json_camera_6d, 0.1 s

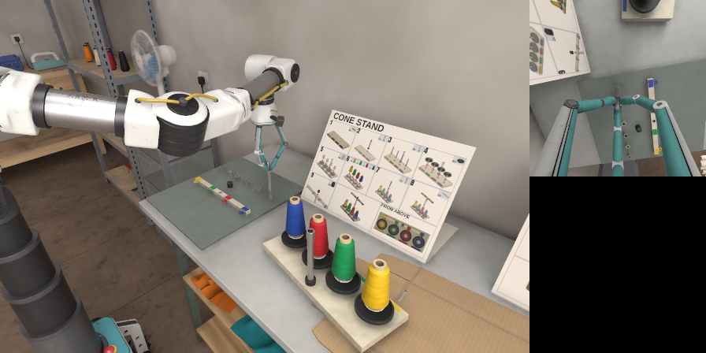R 10 -34 1051, 6 86 50, -100 6 1, 9, tips 0 -11 199, 9 5 199, -10 6 199. Base. Camera 630, -6 -86 -50
{"arm": {"position": [0.010, -0.034, 1.051], "rotation": [0.021, 0.501, -0.865, -0.998, 0.063, 0.012], "gripper": 0.009, "thumb": [0.000, -0.011, 0.199], "index": [0.009, 0.005, 0.199], "middle": [-0.010, 0.006, 0.199]}, "base": [0.000, 0.000, 0.000]}

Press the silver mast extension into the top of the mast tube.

{"arm": {"position": [0.009, -0.036, 1.050], "rotation": [0.021, 0.501, -0.865, -0.998, 0.063, 0.012], "gripper": 0.000, "thumb": [0.000, -0.004, 0.197], "index": [-0.001, 0.000, 0.196], "middle": [0.000, 0.000, 0.196]}, "base": [0.000, 0.000, 0.000]}
